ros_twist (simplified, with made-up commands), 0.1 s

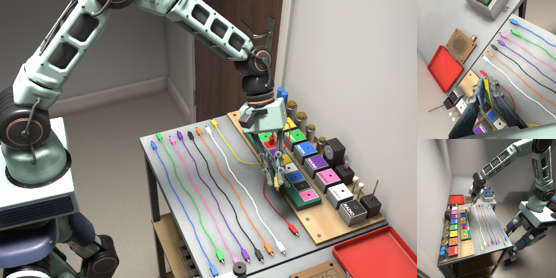R 559 -169 141, 7 -46 -88, -84 45 -31, 11. Base. Camera 159 -909 1009, 22 71 -67, 95 -30 0

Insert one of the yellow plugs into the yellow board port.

twist: {linear: {x: -0.016, y: 0.108, z: 0.003}, angular: {x: 0.43, y: -0.37, z: -0.42}}
gripper: {position: 0.000}
cmd_vel: {linear: {x: 0.000, y: 0.000}, angular: {z: 0.00}}
